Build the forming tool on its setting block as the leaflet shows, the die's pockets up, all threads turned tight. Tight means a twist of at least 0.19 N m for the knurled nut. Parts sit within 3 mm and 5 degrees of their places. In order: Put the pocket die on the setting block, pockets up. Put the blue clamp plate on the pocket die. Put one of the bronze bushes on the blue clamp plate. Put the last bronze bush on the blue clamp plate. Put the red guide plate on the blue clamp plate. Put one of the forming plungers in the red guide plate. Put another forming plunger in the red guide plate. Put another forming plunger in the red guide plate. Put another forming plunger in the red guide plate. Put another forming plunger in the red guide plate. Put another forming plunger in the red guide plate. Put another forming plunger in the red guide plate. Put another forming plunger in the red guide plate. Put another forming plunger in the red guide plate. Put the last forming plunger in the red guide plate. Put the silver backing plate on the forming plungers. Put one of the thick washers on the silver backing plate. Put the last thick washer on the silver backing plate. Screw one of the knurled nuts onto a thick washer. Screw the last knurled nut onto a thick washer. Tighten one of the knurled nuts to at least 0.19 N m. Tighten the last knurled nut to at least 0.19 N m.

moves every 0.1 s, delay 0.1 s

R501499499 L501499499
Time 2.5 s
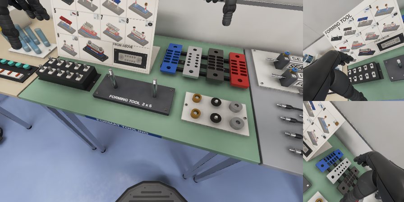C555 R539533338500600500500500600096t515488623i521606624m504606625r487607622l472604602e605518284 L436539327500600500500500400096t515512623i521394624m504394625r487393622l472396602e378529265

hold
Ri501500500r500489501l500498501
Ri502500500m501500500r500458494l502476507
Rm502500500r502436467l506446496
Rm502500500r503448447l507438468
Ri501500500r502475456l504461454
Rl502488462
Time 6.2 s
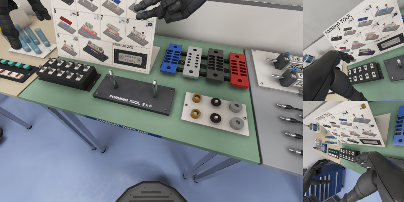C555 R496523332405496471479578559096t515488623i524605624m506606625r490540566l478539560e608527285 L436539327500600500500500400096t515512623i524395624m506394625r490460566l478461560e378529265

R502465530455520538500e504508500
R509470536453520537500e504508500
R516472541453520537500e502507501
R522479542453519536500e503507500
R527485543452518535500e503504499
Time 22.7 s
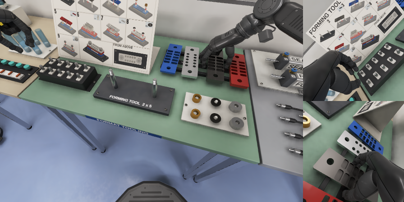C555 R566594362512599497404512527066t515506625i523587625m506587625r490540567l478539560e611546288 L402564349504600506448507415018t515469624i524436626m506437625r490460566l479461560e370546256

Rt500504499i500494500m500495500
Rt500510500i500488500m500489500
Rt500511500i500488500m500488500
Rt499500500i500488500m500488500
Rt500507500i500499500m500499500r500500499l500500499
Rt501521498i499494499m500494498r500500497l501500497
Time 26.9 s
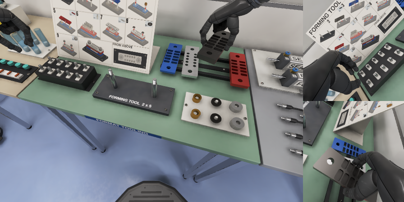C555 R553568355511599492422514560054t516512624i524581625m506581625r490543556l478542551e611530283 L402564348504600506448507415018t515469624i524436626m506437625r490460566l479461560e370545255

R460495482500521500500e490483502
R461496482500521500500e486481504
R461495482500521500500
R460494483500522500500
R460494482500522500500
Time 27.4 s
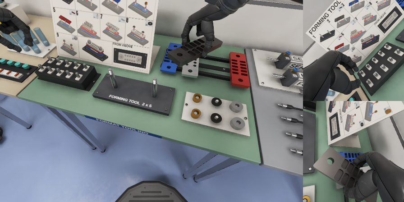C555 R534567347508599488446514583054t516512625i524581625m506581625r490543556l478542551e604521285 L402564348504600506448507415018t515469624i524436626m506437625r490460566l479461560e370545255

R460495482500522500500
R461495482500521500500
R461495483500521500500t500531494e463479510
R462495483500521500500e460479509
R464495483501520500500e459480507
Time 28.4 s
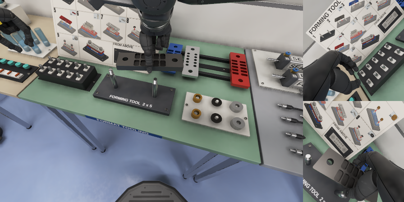C555 R498568332501599485508515599054t515511625i524580625m506581625r490543556l478542551e571506292 L402564348504600506448507415018t515469624i524436626m506437625r490460566l479461560e370545255

R478496489500513500500e467494500
R481497490500511500500e471496500
R485500492500509500500e478500501
R489502494500506500500e482501501
R494502496e488501501
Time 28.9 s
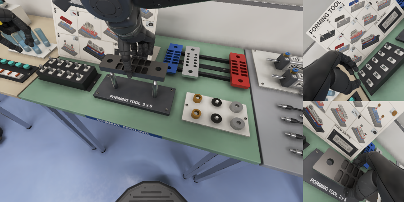C555 R488569328498599485527515595054t515511625i524580625m506581625r490543556l478542551e559504293 L402564348504600506448507415018t515469624i524436626m506437625r490460566l479461560e371545256

Re494500500
hold
hold
hold
Rt502532493i499484498
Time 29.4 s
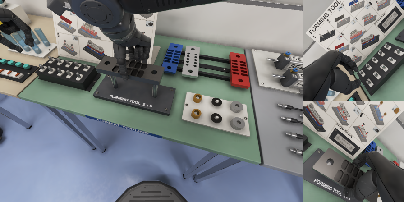C555 R487570328498599485528515595054t515511625i524580625m506581625r490543556l478542551e558504293 L402564348504600506448507415018t515469624i524436626m506437625r490460566l479461560e371545256

hold
R502494499
hold
hold
hold
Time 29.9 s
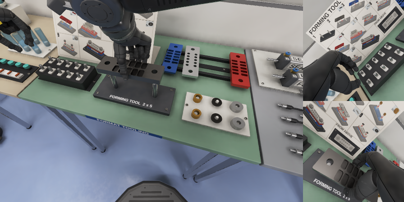C555 R487570328498599485528515595054t515512625i524581626m506581625r490543556l478542551e558504293 L402564348504600506448507415018t515469624i524436626m506437625r490460566l479461560e371545256

R503497499501501502500
R504498499
R504501499501500502500
R502504499
R501508499
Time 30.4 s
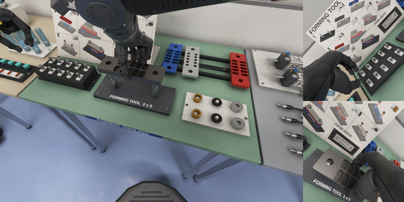C555 R488571328496599486528514595054t515512625i524581626m506581625r490543556l478542551e559505293 L402564348504600506448507415018t515469624i524436626m506437625r490460566l479461560e371545256

R501512499
R501515499
R501516499e496508505
R501516499e495508505
R501516499e495507504
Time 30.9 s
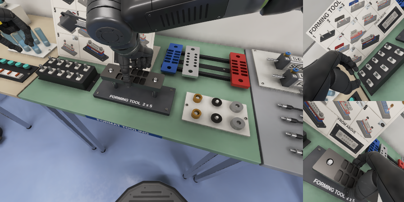C555 R488580328496599486528514595054t515512625i524581626m506581625r490543556l478542551e559509295 L402564348504600506448507415018t515469624i524436626m506437625r490460566l479461560e371545256

R501517499e495507504
R501517499e495509505
R501512499e496507504
R501509499e496506503
R502507500t504527495i499487498m500492498e497504502
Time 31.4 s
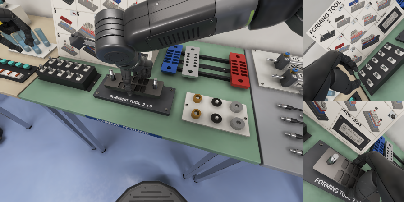C555 R487588328496599486528515595048t514514624i524579625m506574624r490543556l478542551e557512298 L402564349504600506448507415018t515469624i524436626m506437625r490460566l479461560e371546256

R502505501t503523496i499490498m500497499e497504502
Rt503517498i499494499m500503501e498502501
Rt502512499i500496500m500505501
Rt502509499i500497500m500505501
hold
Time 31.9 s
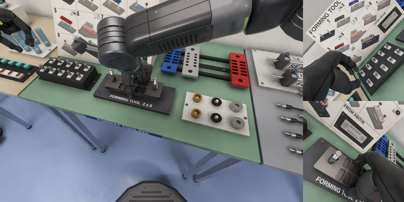C555 R487591328496599486528515595047t515514624i523578625m506574624r490543556l478542551e557513298 L402564349504600506448507415018t515469624i524436626m506437625r490460566l479461560e371545256

Rt502514499i499496500m500499500
R502500500t501508500i500497500m500499500
R502499500t499501500i500499500
Rt499500500i500501500m500500499
Rt500499500i500502500m500501500
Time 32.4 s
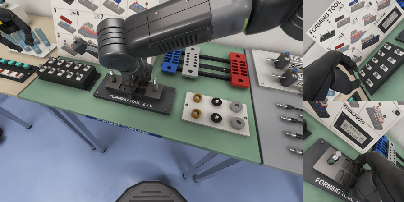C555 R487591328496599487528514595051t515511625i524578625m506576625r490543556l478542551e557513298 L402564349504600506448507415018t515469624i524436626m506437625r490460566l479461560e371545256

Ri500503500m500502500
Rt500499499i500503500m500502499
R501491498t500495499i500509500m500510499r500499504l500499503
R501479498t500494499i500511500m500512499r500499503
R502465499500499500500i500509500m500509500r500498507l501498506e505485492
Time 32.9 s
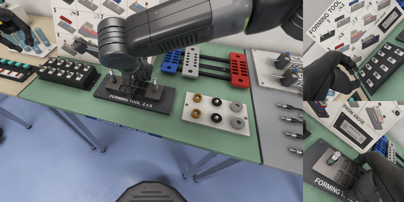C555 R488589328496599486528514595063t515507624i524585625m506585625r490542557l478541552e558512297 L402564348504600506448507415018t515469624i524436626m506437625r490460566l479461560e371545256

R505458501500495500500t500499500i500502500m500503500r500499504l500499503e510481489
R509460504501490501500t500501501m500499501l500500503
R515468507502485501500i500497501r500500502l500500502
R520479511502481501500i500498500
R524488514502480501500t500501500i500499500m500499500r500500502
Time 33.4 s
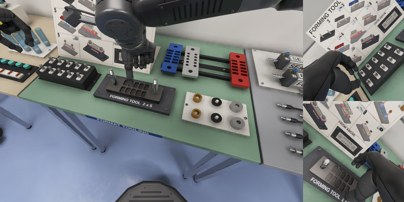C555 R491573330497599488514513598070t515504625i524589626m506589625r490541563l478540557e568506294 L402564349504600506448507415018t515469624i524436626m506437625r490460566l479461560e371545256

R526495514502479502500r500500502l501500501
R527499514503479502500
R528501515503479502500
R528502515503480501500r500499501l500499501e534514495
R528502516503480501500
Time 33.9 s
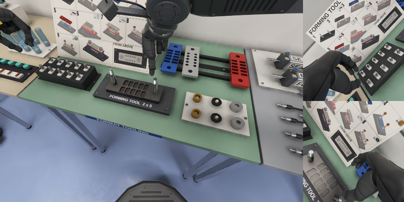C555 R503571338498600490480509597068t515505624i524588625m506589625r490541565l479540559e587513292 L402564349504600506448507415018t515469624i524436626m506437625r490460566l479461560e370545256

R527502515503480501500
R527503516502479502500
R527503517502479502500
R526504518502479501500
R525505519503479501500
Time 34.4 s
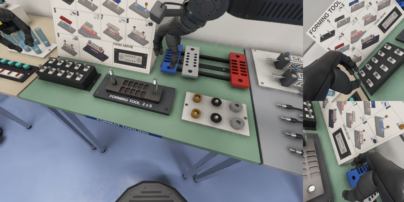C555 R516573346499600494448505585068t515505624i524588625m506589625r490540566l479539560e600523290 L402564349504600506448507415018t515469624i524436626m506437625r490460566l479461560e370545256

R523506520503479501500
R521508522503480502500
R517509523503480502500
R514511525503479501500e495522509
R510511526503478501500e487520513
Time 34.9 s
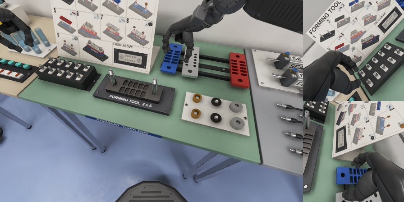C555 R525577357498600497423500564068t515505624i524588625m506589625r490540566l479539560e603535291 L402564348504600506448507415018t515469624i524436626m506437625r490460566l479461560e370545256

R506512527503479501500e481520516
R503514526502479501500e476520516
R500517524503479501500
R496516520503483501500
R493516514502490501500
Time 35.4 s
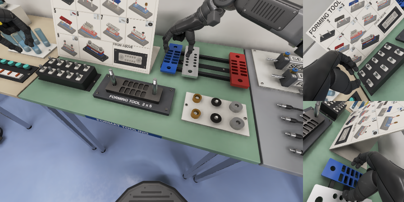C555 R527584370496600500406496533068t515505624i524588625m506589625r490540566l479539560e592544299 L402564349504600506448507415018t515469624i524436626m506437625r490460566l479461560e370546256

R493511508
R496506502
hold
hold
hold
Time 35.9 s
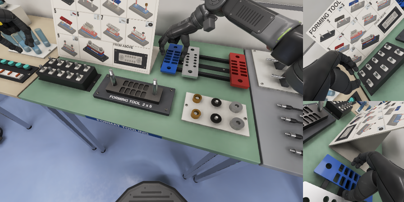C555 R524589373496600501404496528068t515505624i524588625m506589625r490540566l479539560e588546301 L402564348504600506448507415018t515469624i524436626m506437625r490460566l479461560e370545256

R501505503t500502500i500499500m500498500
R501510505t500505500i500497500
R500513504t500501500i500499500
R500510501
hold
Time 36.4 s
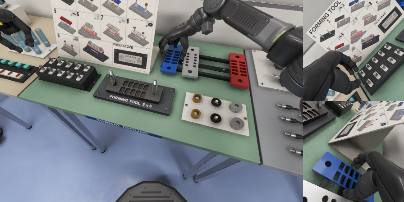C555 R524593374496600501404496528064t515508625i524586625m506587625r490540566l479539560e587549302 L402564349504600506448507415018t515469624i524436626m506437625r490460566l479461560e370545256

hold
hold
Rt500502500i500497500m500497500
Rt500504500i500495500m500495500
Ri500495500m500495500
Rt500504500i500495500m500495500
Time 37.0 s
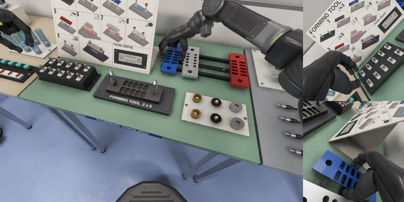C555 R524594374496600501404496528060t515509624i524583625m506583625r490540566l479539560e587549302 L402564349504600506448507415018t515469624i524436626m506437625r490460566l479461560e370545256

R501499499t500499500i500495500m500495500
Rt500505500i500498500m500498500
Rt501518498i499493499m500494498r500501498l500501498
Rt502530495i499489498m500490497r500500497l501500497
Rt502531495i499487499m500487497l501501497
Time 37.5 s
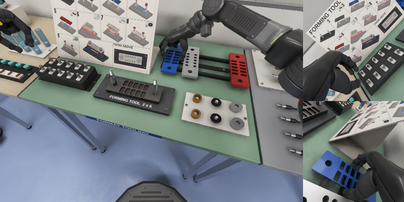C555 R524594374496600501404496528056t515510624i524581625m506581625r490540565l478539559e587549302 L402564349504600506448507415018t515469624i524436626m506437625r490460566l479461560e370545256

R501497499t502531494i499484498m500485497r500500497l501501497
R501493499r500500497
R501485498m499484497l500500498
R502475496500501500500r500500497l500500498
R506469489500504500500e513482494
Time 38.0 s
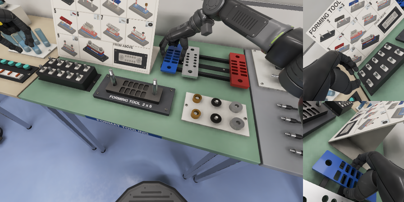C555 R524591374496600501404496528054t515512624i524581625m506581625r491540561l479540555e587547301 L402564348504600506448507415018t515469624i524436626m506437625r490460566l479461560e370545256

R509467481500509500500r500501497l500501498e525479488
R507472475500514500500e531477483
R503475474500519500500e530479481
R498479473500521500500m500485496r499501498l500501498e525477481
R496481473500521500500
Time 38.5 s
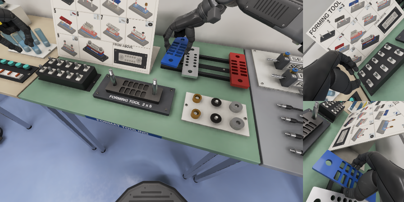C555 R526578365496600502412496547054t515511625i524581625m506581625r491541558l479541552e600536294 L402564348504600506448507415018t515469624i524436626m506437625r490460566l479461560e370545256

R493482473500521501500
R491483473500522501500r500502499
R488485473499522500500
R485486474499522500500
R482489475499522500500e488471496
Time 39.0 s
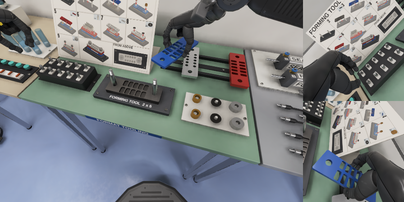C555 R522571353497600503434496575054t515511625i524581625m506581625r490543556l478542551e604525288 L402564349504600506448507415018t515469624i524436626m506437625r490460566l479461560e370546256

R480491477500522500500
R477494478500521500500
R476495479500522500500
R474497480500522500500
R474497482500522500500
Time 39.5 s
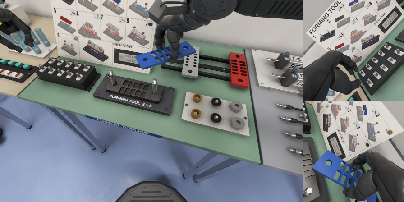C555 R511568342499600504464496593054t515511625i524581625m506581625r490543556l478542551e593513288 L402564349504600506448507415018t515469624i524436626m506437625r490460566l479461560e370545256

R473498482500521501500
R474498483500522501500
R474498482500522500500e455482504
R474498482500522500500e452483502
R474498482500521500500e451487501
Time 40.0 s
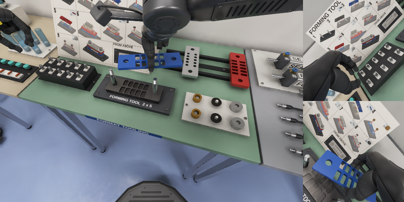C555 R499567335500600504499496600054t515511625i524581625m506581625r490543556l478542551e574504291 L402564349504600506448507415018t515469624i524436626m506437625r490460566l479461560e370545256

R474501482500521500500e452492501
R478503485500517500500e458495500
R484506489500513500500
R492505493
hold
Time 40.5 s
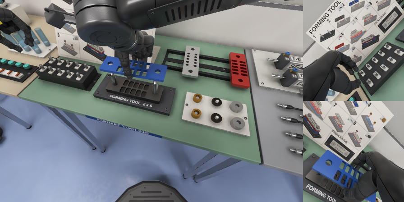C555 R488569328502600504527496596054t515511625i524581625m506581625r490543556l478542551e557502291 L402564349504600506448507415018t515469624i524436626m506437625r490460566l479461560e371545256

hold
R501498499500500501500
hold
hold
R501500501
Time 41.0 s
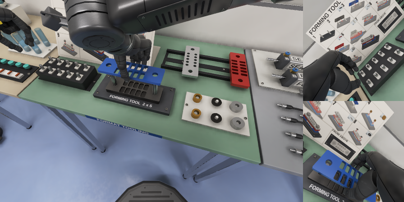C555 R487570328501600504528496596054t515511625i524581625m506581625r490543556l478542551e557502291 L402564349504600506448507415018t515469624i524436626m506437625r490460566l479461560e371545256

R501501501499500500500
R501506501
R501511500
R501519499
R501524499
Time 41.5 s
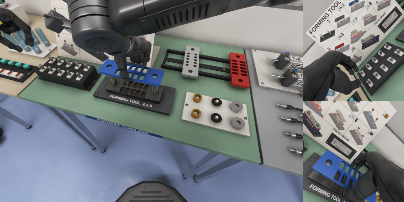C555 R487573328501600503528497596054t515511625i524581625m506581625r490543556l478542551e556504293 L402564349504600506448507415018t515469624i524436626m506437625r490460566l479461560e371545256

R501529498
R501529499e491512507
R500527499e490511506
R500519499e492508504
R500511499
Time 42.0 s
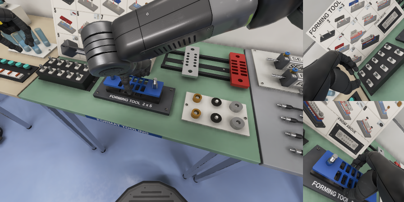C555 R487586328501600503528497596054t514511624i524580625m506580625r490543556l478542551e553509296 L402564349504600506448507415018t515469624i524436626m506437625r490460566l479461560e371545256

R501509499500500500500
hold
hold
hold
R501498499
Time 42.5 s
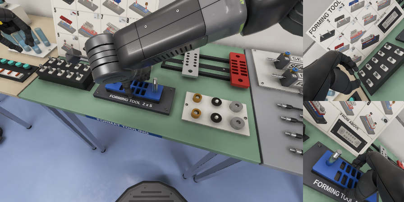C555 R488589328501600503528497596054t514511624i524580625m506580625r490543556l478542551e553510296 L402564349504600506448507415018t515469624i524436626m506437625r490460566l479461560e371545256

hold
Rt501516499i499493500m500493499
Rt499500500i500499500m500499500
R501497499t500499500i500501500m500501500
Rt500499500i500502500m500502500
R501491499t500499500i500502500m500502500
R501481499t500498500i500503500m500503500
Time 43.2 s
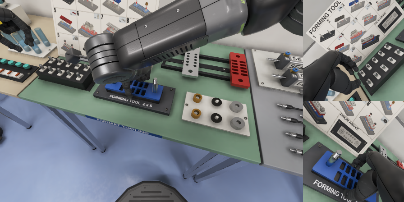C555 R487589328501600503528497596059t514508625i523582625m506582625r490543556l478542551e553510296 L402564348504600506448507415018t515469624i524436626m506437625r490460566l479461560e371545256

R503468499500498500500t501495500i500506500m500506500r500498504l500499503
R506458498500495500500t501496500
R517458497499490500500t501498500r500498507l501498506e530480487
R531468494499485500500t500501500l500499503e547485487
R545482492499482500500r500500503l500500503
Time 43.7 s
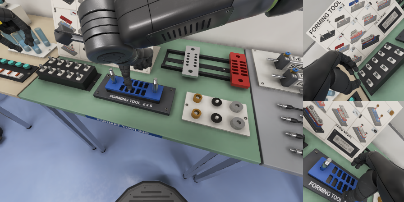C555 R491573328501600503520497598069t515504625i524588625m506588625r490541561l479540555e565503291 L402564349504600506448507415018t515469624i524436626m506437625r490460566l479461560e371545256

R552494491499481500500r500500502l500500502
R554502491499480500500r500500502
R553508490499480500500r500500502e569518481
R551513490499481500500r500500502l500500501e566522477
R550516490499481500500e562527474
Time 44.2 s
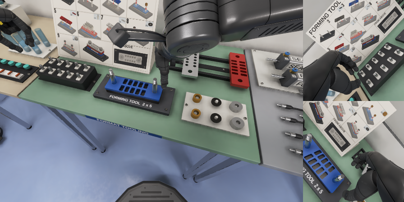C555 R515572324501600502488498599068t515505625i524588625m506588625r490541565l478540558e598509283 L402564349504600506448507415018t515469624i524436626m506437625r490460566l479461560e370546256

R547519491499481500500e559532472
R544521492499482500500l501499501e552532470
R539522493499484500500
R531522494499486500500
R522520496499489500500
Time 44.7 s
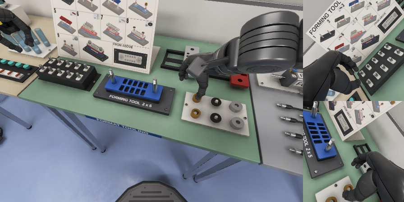C555 R535582320500600500460500592068t515505625i524588625m506588625r490541566l479539559e620523270 L402564349504600506448507415018t515469624i524436626m506437625r490460566l479461560e370545256

R513520497500493500500
R506515498500497500500
hold
hold
hold
